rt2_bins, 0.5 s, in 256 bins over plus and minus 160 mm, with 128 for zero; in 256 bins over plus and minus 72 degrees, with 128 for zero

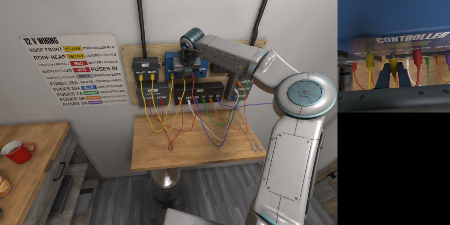R 658 270 1201, 45 18 -87, 36 -93 -1, 15. Base. Head 15 43. Camera 4 171 1577, 71 18 -68, 25 -97 0

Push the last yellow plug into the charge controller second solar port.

0 141 133 128 128 126 128 255 128 128 128 128 128
